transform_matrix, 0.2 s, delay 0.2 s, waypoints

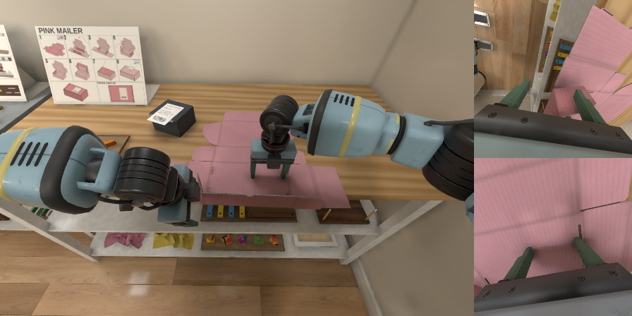R 557 -93 15, 1 0 -100, -2 -100 0, 80. L 445 108 39, 31 -17 -94, 95 5 30, 86. Base. Head 0 47. Camera 201 0 468, 68 0 -73, 0 -100 0
right matrix: 1.000 -0.024 0.005 0.557 -0.024 -1.000 0.000 -0.093 0.005 0.000 -1.000 0.015; gripper: 0.080
left matrix: 0.006 0.952 0.306 0.445 0.985 0.047 -0.165 0.108 -0.172 0.303 -0.938 0.039; gripper: 0.086
base: 0.000 0.000 0.000
head: -0.001 0.821

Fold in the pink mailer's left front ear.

right matrix: 1.000 -0.015 0.003 0.556 -0.015 -1.000 0.001 -0.093 0.003 -0.001 -1.000 0.006
left matrix: 0.010 0.948 0.317 0.445 0.980 0.055 -0.193 0.050 -0.200 0.312 -0.929 0.039; gripper: 0.059
head: -0.015 0.808
